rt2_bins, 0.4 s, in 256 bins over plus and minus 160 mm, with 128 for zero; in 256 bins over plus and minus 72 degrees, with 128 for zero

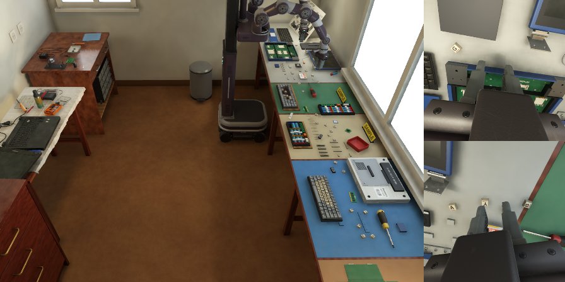R 543 -239 95, 0 1 -100, 46 -89 0, 26. L 490 224 96, -1 0 -100, -1 -100 0, 30. Base. Camera -297 -2645 1435, 0 75 -66, 100 0 0

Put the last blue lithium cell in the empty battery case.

0 128 128 128 128 128 128 185 128 128 128 128 128 128 174 205 143 128
